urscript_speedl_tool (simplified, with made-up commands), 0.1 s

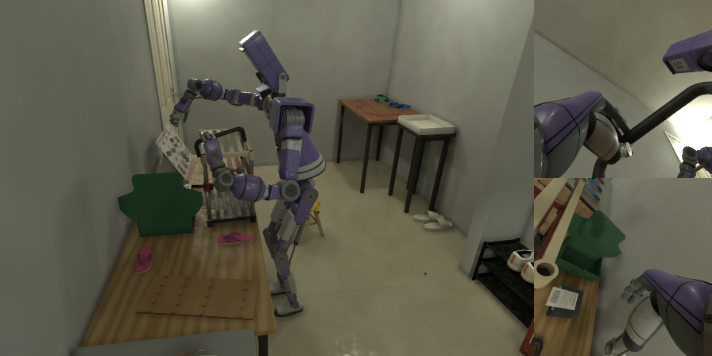R -489 529 1827, -32 94 12, -35 0 -94, 70, tips 15 4 124, 21 90 125, 4 90 125, -12 90 122. L -259 478 1392, -42 -13 90, 6 98 18, 14, tips 15 -31 124, 22 -60 125, 3 -60 125, -12 -59 122. Base. Camera 955, -1 43 90, 100 1 0

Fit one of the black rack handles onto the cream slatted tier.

right: speedl(in_tool([0.000, 0.000, 0.000, 0.00, 0.00, 0.00]), a=5)
right: rq_move(69)
right: set_thumb([0.000, 0.000, 0.000])
right: set_index([0.000, 0.000, 0.000])
right: set_middle([0.000, 0.000, 0.000])
right: set_ring([0.000, 0.000, 0.000])
left: speedl(in_tool([0.105, -0.014, 0.084, -0.08, 0.65, 0.24]), a=5)
left: rq_move(255)
left: set_thumb([0.000, 0.000, 0.000])
left: set_index([0.000, 0.000, 0.000])
left: set_middle([0.000, 0.000, 0.000])
left: set_ring([0.000, 0.000, 0.000])
set_base([0.000, 0.000, 0.00])
